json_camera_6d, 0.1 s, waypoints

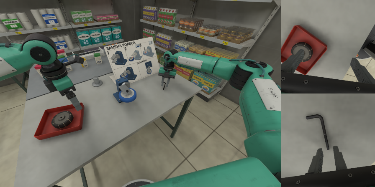R 177 -65 775, -5 79 61, 94 24 -25, 25. L -285 25 446, -1 73 69, 70 49 -52, 110. Base. Camera 1376, 0 -73 -69
{"right": {"position": [0.177, -0.065, 0.775], "rotation": [0.342, -0.557, 0.757, 0.939, 0.242, -0.246], "gripper": 0.025}, "left": {"position": [-0.285, 0.025, 0.446], "rotation": [0.713, -0.477, 0.514, 0.701, 0.492, -0.516], "gripper": 0.110}, "base": [0.000, 0.000, 0.000]}

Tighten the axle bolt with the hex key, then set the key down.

{"right": {"position": [0.185, -0.083, 0.736], "rotation": [0.350, -0.553, 0.756, 0.936, 0.249, -0.251], "gripper": 0.062}, "left": {"position": [-0.286, 0.025, 0.445], "rotation": [0.710, -0.481, 0.515, 0.705, 0.490, -0.513], "gripper": 0.110}, "base": [0.000, 0.000, 0.000]}
